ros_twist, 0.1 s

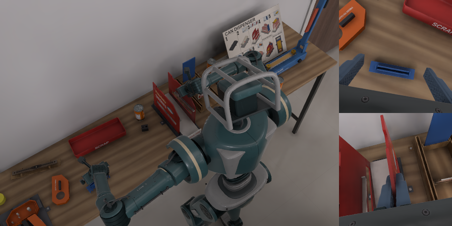R 489 -71 191, 64 1 -77, 0 -100 -1, 5. L 375 515 110, 51 7 -86, 12 -99 -1, 110. Base. Camera -443 569 1582, 50 -30 -82, -56 -83 -4

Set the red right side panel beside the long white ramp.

right_twist: {linear: {x: -0.004, y: 0.003, z: -0.026}, angular: {x: 0.00, y: 0.00, z: 0.00}}
right_gripper: {position: 0.000}
left_twist: {linear: {x: 0.000, y: 0.000, z: 0.000}, angular: {x: 0.00, y: 0.00, z: 0.00}}
left_gripper: {position: 0.110}
cmd_vel: {linear: {x: 0.000, y: 0.000}, angular: {z: 0.00}}
